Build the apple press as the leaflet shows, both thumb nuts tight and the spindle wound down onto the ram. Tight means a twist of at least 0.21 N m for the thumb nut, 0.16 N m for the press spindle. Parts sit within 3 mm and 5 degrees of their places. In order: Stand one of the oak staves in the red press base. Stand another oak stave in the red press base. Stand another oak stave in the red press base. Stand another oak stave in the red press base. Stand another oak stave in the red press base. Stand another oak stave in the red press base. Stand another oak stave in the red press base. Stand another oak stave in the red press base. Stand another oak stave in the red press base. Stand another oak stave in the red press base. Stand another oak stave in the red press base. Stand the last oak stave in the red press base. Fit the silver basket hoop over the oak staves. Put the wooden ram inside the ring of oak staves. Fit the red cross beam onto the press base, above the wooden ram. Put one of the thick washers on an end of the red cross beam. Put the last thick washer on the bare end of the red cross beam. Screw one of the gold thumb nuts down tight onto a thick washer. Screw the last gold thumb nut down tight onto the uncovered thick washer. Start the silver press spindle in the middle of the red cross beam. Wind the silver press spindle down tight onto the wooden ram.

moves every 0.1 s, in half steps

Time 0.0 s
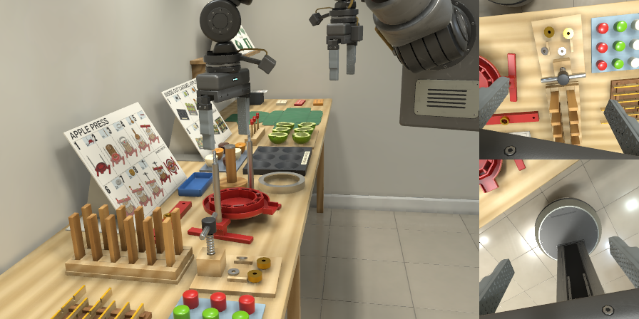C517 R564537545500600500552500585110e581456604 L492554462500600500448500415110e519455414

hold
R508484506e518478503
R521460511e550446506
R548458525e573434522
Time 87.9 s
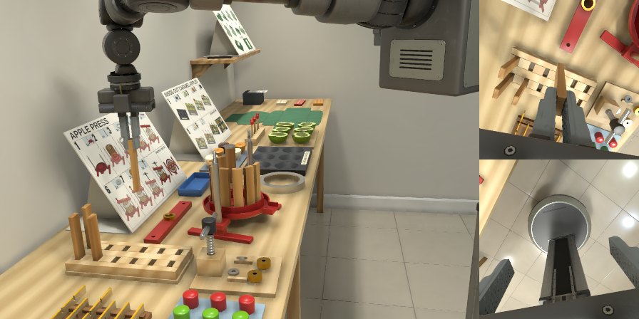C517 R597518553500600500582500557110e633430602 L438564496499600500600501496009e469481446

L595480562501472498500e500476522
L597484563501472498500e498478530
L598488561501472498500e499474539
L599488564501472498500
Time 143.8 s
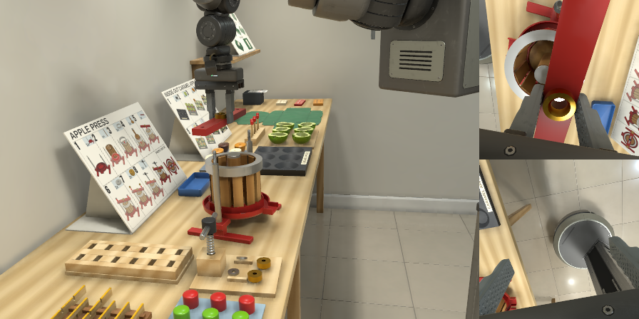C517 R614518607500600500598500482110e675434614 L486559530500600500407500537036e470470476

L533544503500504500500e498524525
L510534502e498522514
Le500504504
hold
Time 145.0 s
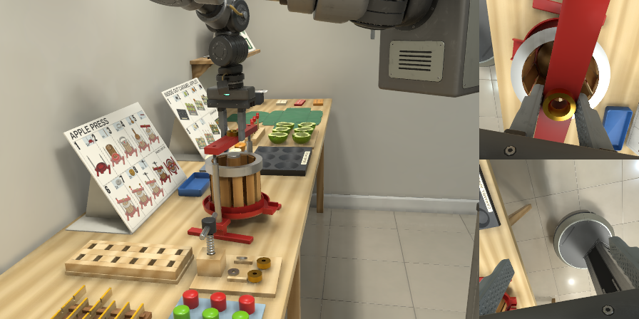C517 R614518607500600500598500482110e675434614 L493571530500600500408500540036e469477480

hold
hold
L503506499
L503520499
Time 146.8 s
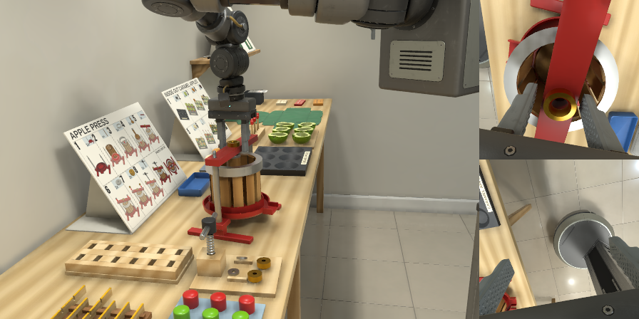C517 R614518607500600500598500482110e675434614 L493578530500600500408500540050e469481482

L501470498
L500444500e504460491
L500432500
L501438498
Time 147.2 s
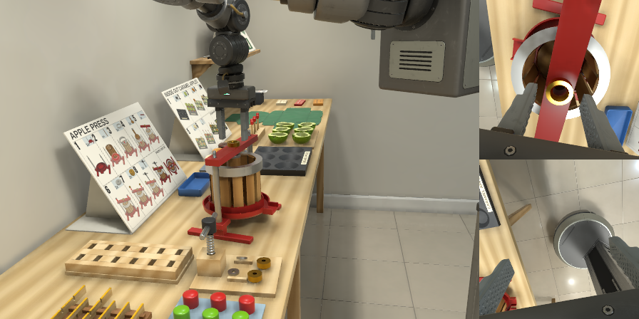C517 R614518607500600500598500482110e675434614 L493569530500600500408500540050e469475480

L500462500
L500486500
hold
hold
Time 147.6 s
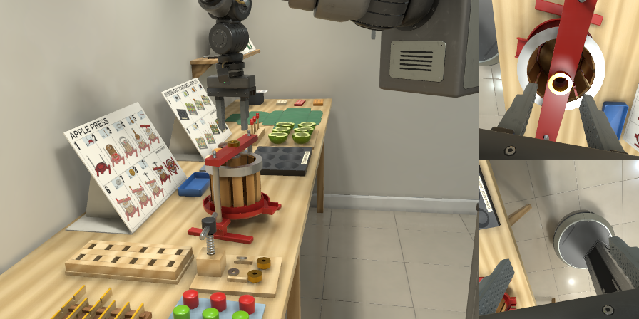C517 R614518607500600500598500482110e675434614 L493564530500600500408500540050e470473479

hold
B500500504
B500500515
B500500531
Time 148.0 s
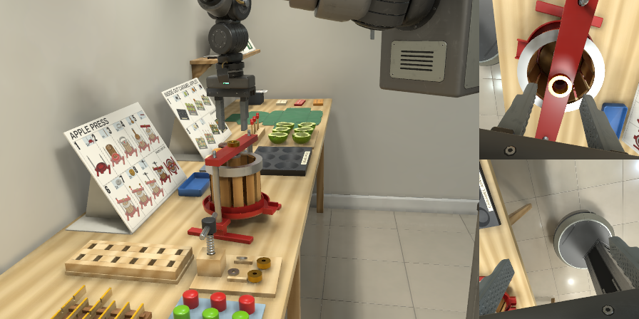C517 R613518607500600500599500484110e673434615 L493564528500600500408500538050e470473476

L497500497 B500500546
R493498497 B500500558
B500500566
L499500497 B500500571
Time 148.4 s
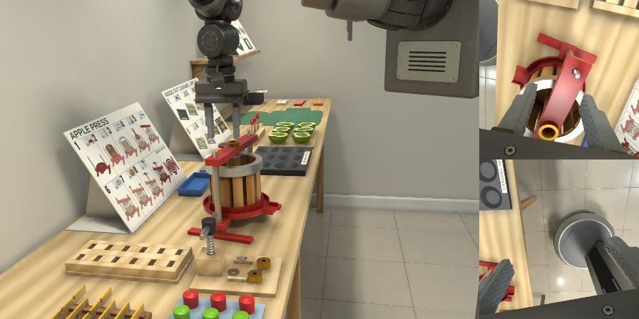C517 R593518603500600500600500500110e651434621 L487564505500600500403500523050e473473451

B500500571
B500500568
B500500559
B500500548
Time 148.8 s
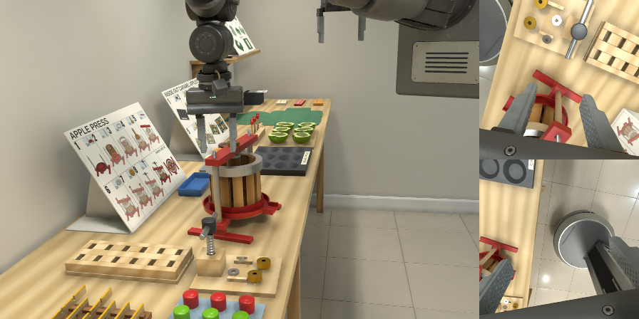C517 R570518594500600500598500520110e624434623 L486564477500600500400500503050e484473422

B500500534
R504500502 B500500518
R505500504 L502498505
hold
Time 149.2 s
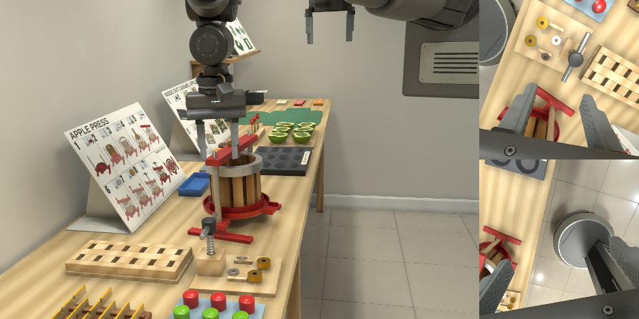C517 R564518590500600500596500526110e615434623 L487564468500600500400500496050e488473412

hold
hold
hold
hold
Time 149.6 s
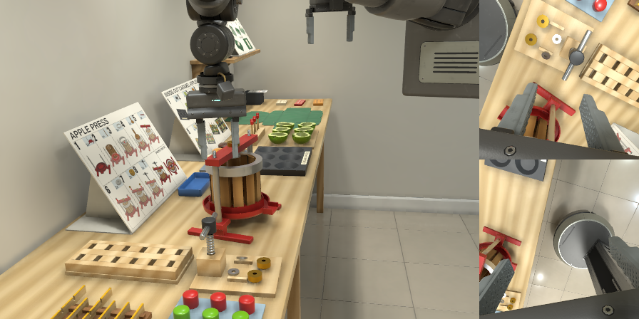C517 R564518591500600500596500526110e616434623 L487564469500600500400500496050e488473413

L500500500
hold
hold
hold
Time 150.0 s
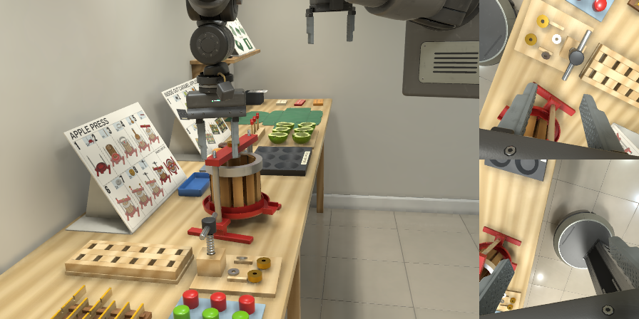C517 R564518591500600500596500526110e616434623 L487564469500600500400500496050e488473413

L508520501491506501485
L516542503480510500500
L523562508471516501500e476518603
L528572512467518501500e480516633
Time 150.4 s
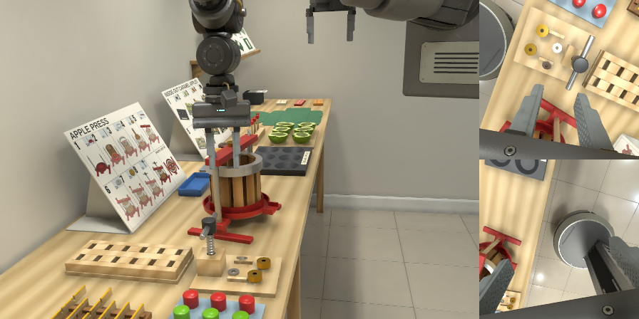C517 R564518591500600500596500526110e616434623 L490571469499599488400500503035e485475425

L530578511464520502500e487528647
L529574508464520504500
L524562506470518505500
L515544504479512504500
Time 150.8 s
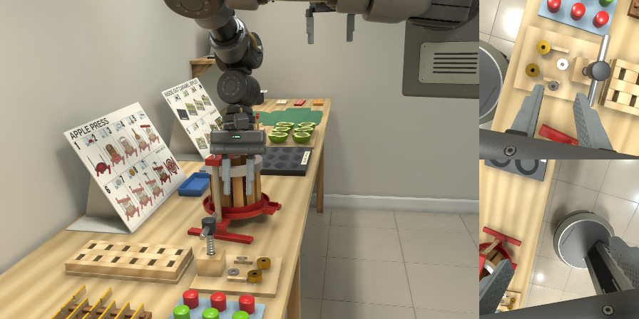C517 R564518591500600500596500526110e616434623 L496586472494593465401500517035e484483453

L508526501488506502500
hold
hold
hold
